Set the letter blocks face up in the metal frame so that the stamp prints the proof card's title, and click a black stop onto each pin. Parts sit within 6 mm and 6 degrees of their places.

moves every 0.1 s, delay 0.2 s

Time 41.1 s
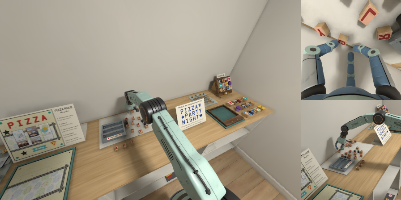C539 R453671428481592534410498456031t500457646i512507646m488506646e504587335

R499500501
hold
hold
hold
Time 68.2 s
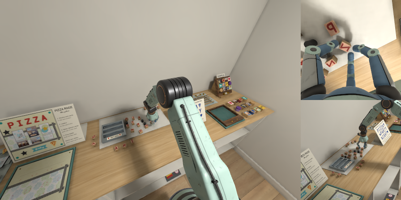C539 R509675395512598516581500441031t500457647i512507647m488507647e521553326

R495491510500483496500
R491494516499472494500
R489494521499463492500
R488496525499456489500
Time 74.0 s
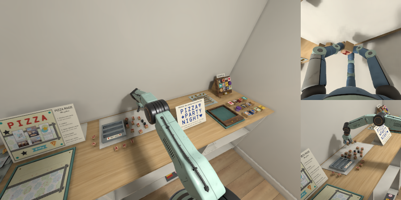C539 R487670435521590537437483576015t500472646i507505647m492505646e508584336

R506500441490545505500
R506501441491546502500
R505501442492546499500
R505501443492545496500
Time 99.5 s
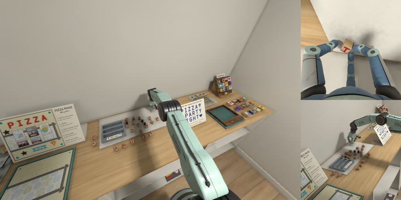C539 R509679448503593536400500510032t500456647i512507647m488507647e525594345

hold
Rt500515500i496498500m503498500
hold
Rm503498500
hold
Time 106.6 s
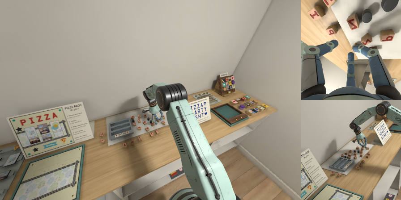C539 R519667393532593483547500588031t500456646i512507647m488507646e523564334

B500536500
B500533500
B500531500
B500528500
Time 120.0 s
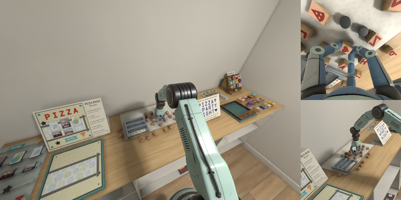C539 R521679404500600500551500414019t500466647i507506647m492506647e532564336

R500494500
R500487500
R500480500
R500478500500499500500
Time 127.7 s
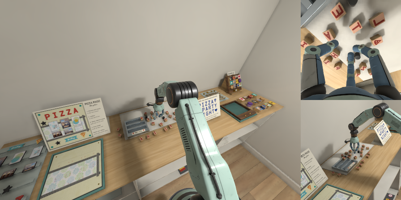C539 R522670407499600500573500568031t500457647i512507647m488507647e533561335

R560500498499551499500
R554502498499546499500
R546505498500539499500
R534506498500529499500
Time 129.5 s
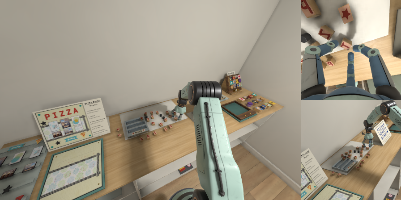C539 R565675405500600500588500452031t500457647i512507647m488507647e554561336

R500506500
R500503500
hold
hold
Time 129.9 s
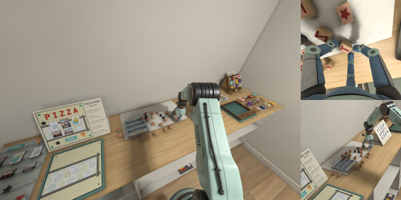C539 R565679405500600500588500452031t500457647i512507647m488507647e555564337

Rt500509500i496498500m503498500
hold
hold
Rt500504500m502499500
Rt500506499i498498499m503499498
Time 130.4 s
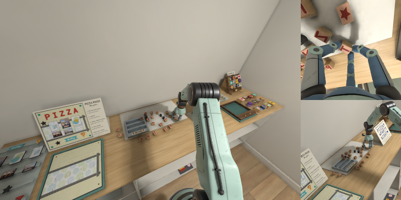C539 R565679405500600500588500452023t500464647i509506647m490506647e555564337

Rt500507499m504498498
Rt500508498i497497499m504497498
Rt500509497i497495498m503495498
Ri497494498m501494498
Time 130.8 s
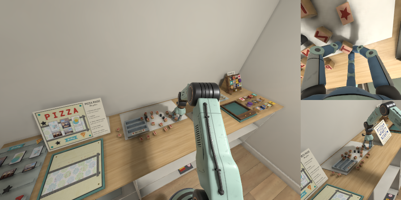C539 R565679405500600500588500452020t500466647i508506647m493507647e555564337

Rt500508497i498493498m500492498
hold
hold
R500494500
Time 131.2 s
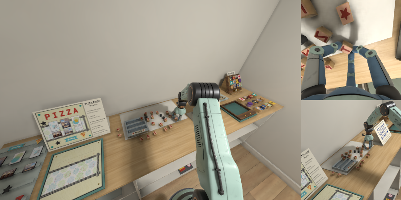C539 R565679405500600500588500452020t500465647i508505647m492505647e555564337

R500487500
R500481500
R498478500499499500500
R489481500499492500500
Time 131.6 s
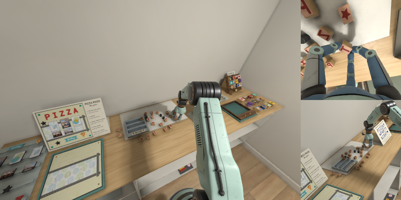C539 R565674405500600500588500452020t500465647i507505647m492505647e554561335

R477486500500482500500
R462491501500470500500
R450495501500461500500
R441498501500455500500
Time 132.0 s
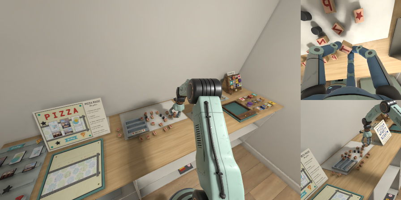C539 R555668405500600500597500476020t500465647i507505647m492505647e549557333

R436499501500451500500
R436500501500450501500
R434500501499448501500
R434500501500448501500
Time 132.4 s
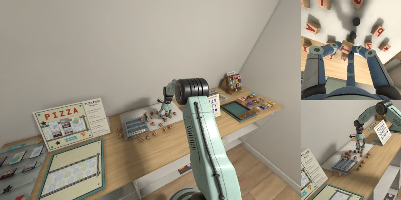C539 R529667406501600500589500546020t500465647i507505647m492505647e536558333

R434501501500448501500
R434500501500449501500
R436501501500450501500
R442501501500454501500
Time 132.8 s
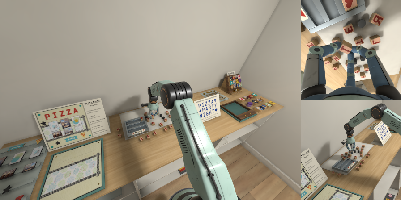C539 R500667407500600499532500595019t500465647i507505647m492505647e522564334

R450501501500461500500
R463502500500471500500
R476502500500481501500
R489501500500490501500
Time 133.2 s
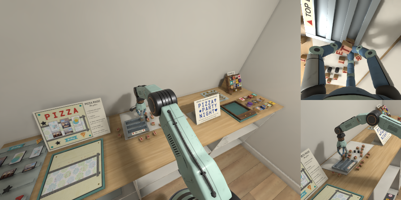C539 R479667407501600499474501597019t500465647i507505647m492505647e511573334

R497501500
hold
hold
hold
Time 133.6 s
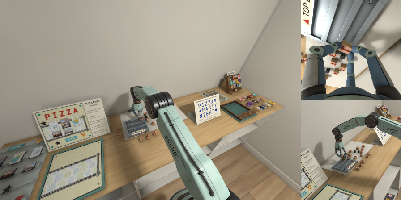C539 R476668407500600499466501594019t500465647i507505647m492505647e510575334

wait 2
R499501501501499501500
R499502501501498502500
R500504500501498502500
R500505500
R500505500
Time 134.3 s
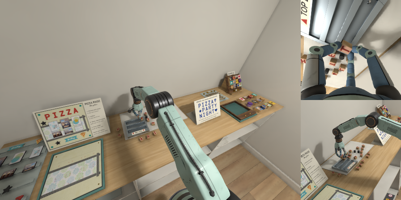C539 R475668408499600500464499593019t500465647i507505647m492505647e510574334

R500505500
R500505500
R500505500
R500505500
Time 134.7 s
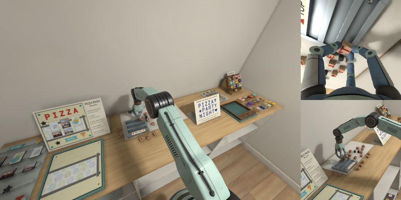C539 R475671408498600501463499593019t500465647i507505647m492505647e510575334

R500504500
R500504500
R500504500
R501505500
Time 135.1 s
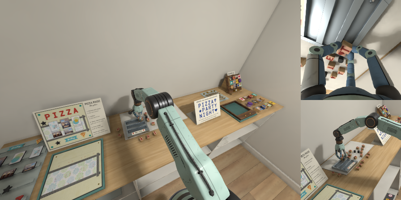C539 R475673408498600501463498593019t500465647i507505647m492505647e510576335

R501505501
R502504501
R501503501
R501502500
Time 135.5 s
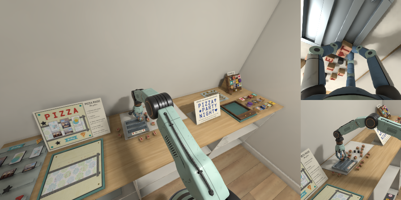C539 R476675408498600501463499593020t500465647i507505647m492504647e510577335

hold
hold
Rt500491500i504503500m496503500
Rt500485500i507504500m493504500
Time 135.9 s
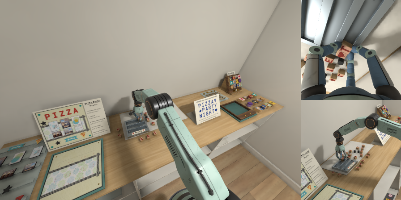C539 R476675408498600501463498593020t500465647i507505647m492504647e510577335

Rt500480499i509505500m491505500
Rt500493499i504502500m496502500
Rt500504500i499499500m501500500
Rt500509500m504498500
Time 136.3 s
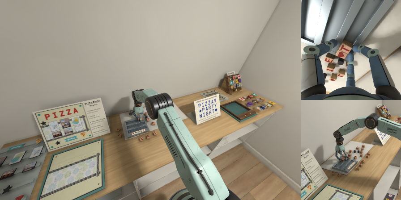C539 R476675408498600501463498593041t500448646i514508646m485508646e510577335

Rt500506501
hold
Rt500501500
Rt500501500
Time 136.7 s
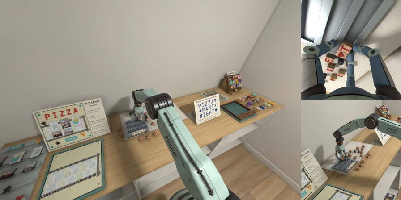C539 R476675408498600501463498593033t500456646i512507647m487507646e510577335

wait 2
R500494500
R501488500500501500500
R509487498500507500500
R520491495499515500500
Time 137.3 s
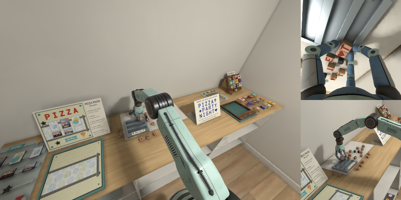C539 R476673408498600501464498593031t500457647i512507646m488506646e510576335

R534495492499524500500
R544497489499532500500
R552498487499538500500
R555499486499541499500
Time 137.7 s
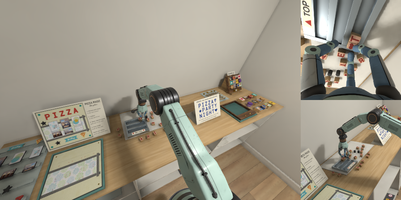C539 R489670404498600501497499600031t500457647i512507646m488506646e517566333

R556500486499542499500
R555501486499542499500
R551503487499538500500
R543504489499532500500
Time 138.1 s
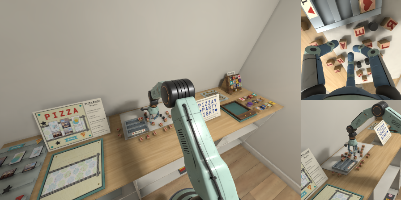C539 R513670398499600501556500583031t500457647i512507646m488506646e529555330

R533505491499524499500
R521506494499515499500
R510504497500508499500
R503501500
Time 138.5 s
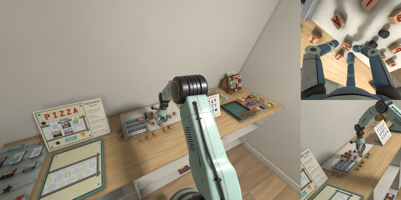C539 R528673394499600500582501557031t500457647i512507646m488506646e536552329

hold
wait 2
R501504499499500500500
R501508499
R501512499
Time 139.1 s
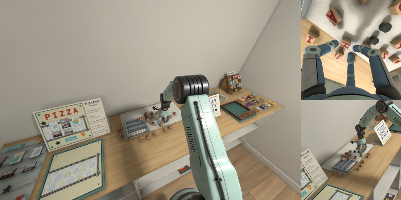C539 R529673394500600500584500555031t500457647i512507646m488506646e536553330

R500513500
R500510500
R500506500
hold
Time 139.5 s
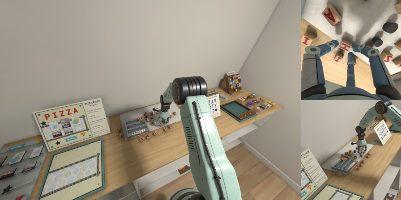C539 R529678394500600499584501555031t500457647i512507646m488506646e536556332

hold
hold
Rt500509500i497498500m503498500
hold
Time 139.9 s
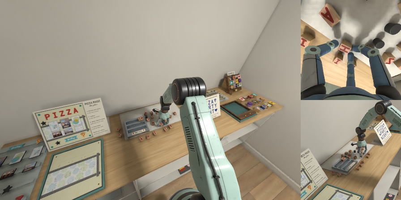C539 R529679394500600500584500555031t500457647i512507646m488506646e536556332

hold
Rt500504500i498499500m502499500
Rt500506499i497498499m503499500
Rt500507499i497497499m503498500
Rt500508498i496496499m504497500
Rt500509498i497495499m503496499
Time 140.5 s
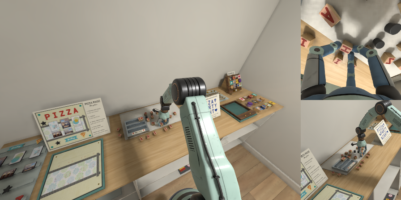C539 R529679394500600500584500555021t500465647i509506647m492506647e536556332

Rt500509497i497494498m502495498
Ri498493497m501494496
hold
hold
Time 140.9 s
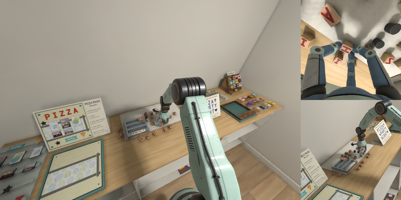C539 R529679394500600500584500555019t500466647i508506647m492506647e536556332

R500494500
R500487500
R500481500
R498478501
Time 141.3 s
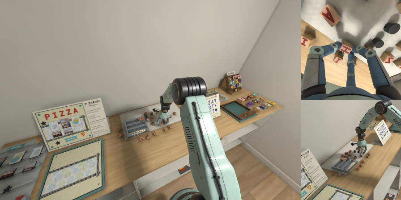C539 R529676393500600500584500555019t500466647i507505647m492505646e536554331

R489481502499494500500
R478486505500485500500
R463491508500476500500
R451494509500468500500
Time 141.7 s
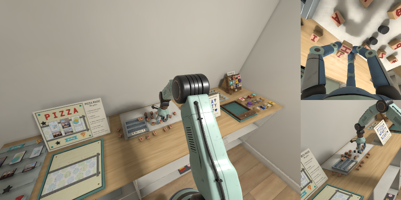C539 R525669395500600500578500563019t500466647i507505647m492505646e534551328

R443498511500462500500
R438500512500459501500
R437501512500459501500
R437500512500459501500
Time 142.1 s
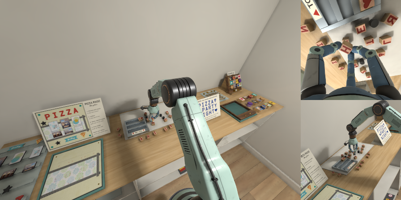C539 R501667399500600499535501594019t500466647i507505647m492505646e523558330

R444501511501463501500
R452501509501468501500
R465502507500477501500
R477502505500484501500
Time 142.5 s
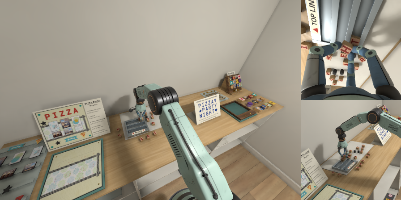C539 R477667404500600499480501598019t500466647i507505647m492505646e511570332

R489502502
R496501501501498500500
R499500500
hold
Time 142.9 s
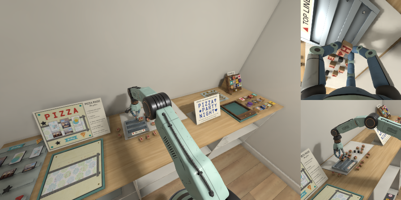C539 R471668406500600499466501594019t500466647i507505647m492505646e507576333

hold
hold
hold
R500501500499499502500
R501503501497497504500
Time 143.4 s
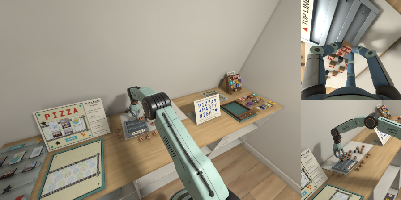C539 R471668406500600500466500594019t500466647i507505647m492505646e507575333

R501505501497497504500
R501505501
R500505500
R500505500
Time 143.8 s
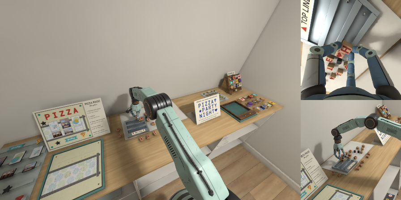C539 R471669406495600496463502593019t500466647i507505647m492505646e509577334

R500505500
R500505500
R500505500
R500505500
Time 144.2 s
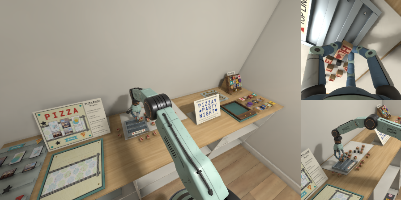C539 R471672406495600496463502593019t500466647i507505647m492505646e508578335

R500504500
R500504500
R501504500
R501505500
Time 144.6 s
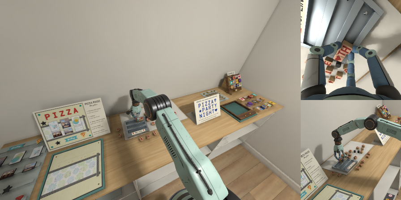C539 R471674406495600496463502593019t500466647i507505647m492505646e508579335

R502504500
R501502501
R501501501
hold
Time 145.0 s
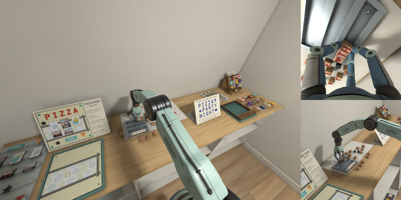C539 R471675406495600496463502593019t500466647i507505647m492505646e508580335

hold
hold
Rt500485500i506503500m494503500
Rt500478499i509505500m491505500
Rt500478498i508505499m492505499
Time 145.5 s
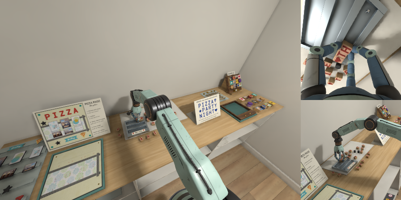C539 R471675406495600496463502593020t500465647i508505647m492505646e509580335

Rt500496499i503502500m497502500
Rt500508501i498499501m502499501
Rt500511501i497498501m503498501
Rt500508501m503498501
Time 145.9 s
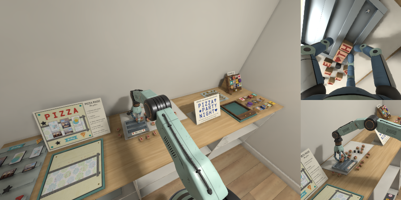C539 R471675406495600496463502593043t500446646i515509646m485509645e509580335

hold
Ri499499500
hold
hold
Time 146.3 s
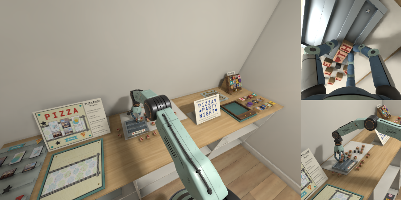C539 R471675406495600496463502593032t500457647i512507647m488507647e509580335

R500494500
R499488499500498500500
R495488496500491500500
R490492492501482500500
R484495487502471501500
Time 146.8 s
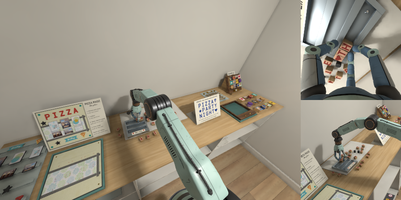C539 R471672406495600496460501592031t500457647i512507647m488507647e508578335

R478497483502461501500
R474498480502454501500
R472499478503449500500
R472499478503448500500
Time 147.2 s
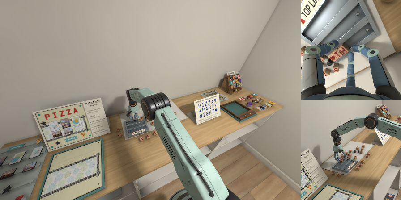C539 R465670401496600497428499569031t500457647i512507647m488507647e505575332

R472500477502448500500
R471500478502448500500
R472500478502448500500
R472500478501447500500
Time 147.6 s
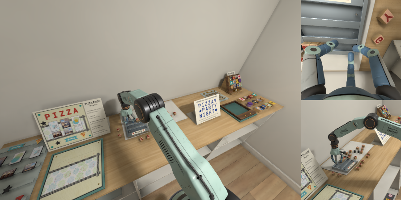C539 R452670391498600498400498500031t500457647i512507647m488507647e499573327

R472501478501449500500
R474506480501453500500
R478511483501460500500
R484512487501470500500
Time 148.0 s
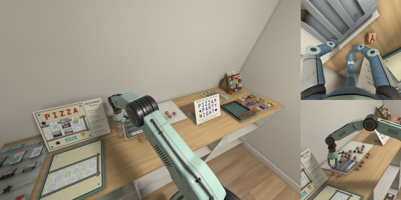C539 R439670381499600499435499424031t500457647i512507647m488507647e490573321

R490508491500480500500
R495503496500490500500
hold
hold
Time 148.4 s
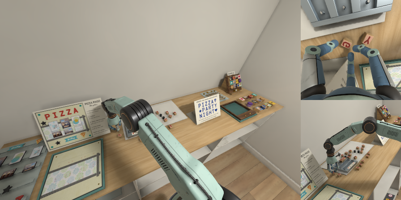C539 R433674376500600500468500405031t500457647i512507647m488507647e488576319

hold
hold
R501504500500501500500
R502508500500502500500
R501512500
